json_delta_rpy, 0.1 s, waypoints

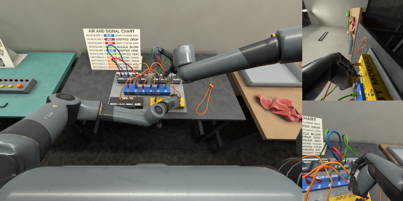R 597 -87 245, 4 38 -93, 85 -50 -17, 0, tips 17 35 108, 24 50 109, 6 45 64, -14 42 56. L 512 -124 102, 74 -1 -67, -15 97 -19, 4, tips 16 -38 122, 24 -57 124, 6 -61 125, -13 -53 121. Base. Head 0 57. Camera 120 0 715, 54 0 -84, 0 -100 0

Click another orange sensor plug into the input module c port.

{"right": {"position": {"x": 2.0, "y": -2.0, "z": -12.0}, "rotation": {"roll": 0.0, "pitch": -0.2, "yaw": 0.0}, "thumb": {"thumb_x": 1.1, "thumb_y": 7.5, "thumb_z": -3.3}, "index": {"index_x": 0.0, "index_y": -5.5, "index_z": -3.5}, "middle": {"middle_x": 0.0, "middle_y": 0.0, "middle_z": -0.1}, "ring": {"ring_x": 0.1, "ring_y": 0.0, "ring_z": -0.1}}, "left": {"position": {"x": 2.0, "y": -2.0, "z": -12.0}, "rotation": {"roll": 0.3, "pitch": 0.8, "yaw": 0.1}, "grip": 0.00, "thumb": {"thumb_x": 6.2, "thumb_y": -30.8, "thumb_z": -15.2}, "index": {"index_x": -1.5, "index_y": 18.9, "index_z": -8.8}, "middle": {"middle_x": 0.0, "middle_y": 15.3, "middle_z": -7.6}, "ring": {"ring_x": -0.6, "ring_y": -1.0, "ring_z": 0.0}}}
